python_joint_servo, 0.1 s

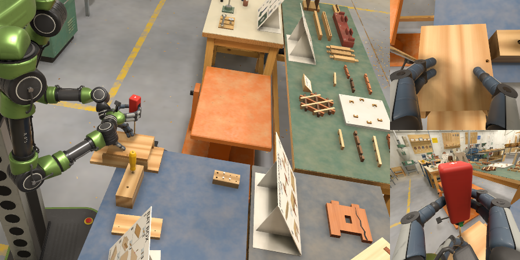R joints -39 -13 111 77 -50 20, 402 177 1021, 66 73 -14, 74 -67 -2, 36, tips 0 -24 143, 12 29 147, -12 30 147. L joints -4 -32 125 46 -74 55, 370 113 882, 61 -13 -78, -30 -95 -8, 70, tips 0 44 146, 12 -43 147, -12 -43 147. Torso joints 677. Base. Camera 454 -1262 2108, 13 76 -64, 99 -9 9
right.servo_j([-0.689, -0.235, 1.929, 1.338, -0.875, 0.347])
right.gripper.move(0.036)
right.move_thumb(0.000, -0.024, 0.143)
right.move_index(0.012, 0.029, 0.147)
right.move_middle(-0.012, 0.030, 0.147)
left.servo_j([-0.066, -0.560, 2.183, 0.803, -1.284, 0.959])
left.gripper.move(0.070)
left.move_thumb(0.000, 0.044, 0.146)
left.move_index(0.012, -0.043, 0.147)
left.move_middle(-0.012, -0.043, 0.147)
torso.move(0.677)
base.move(0.000, 0.000, 0.000)

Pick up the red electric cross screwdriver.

right.servo_j([-0.695, -0.238, 1.919, 1.332, -0.860, 0.352])
right.gripper.move(0.021)
right.move_thumb(0.000, 0.007, 0.129)
right.move_index(0.012, -0.001, 0.137)
right.move_middle(-0.012, -0.001, 0.136)
left.servo_j([-0.069, -0.557, 2.175, 0.796, -1.279, 0.960])
left.gripper.move(0.069)
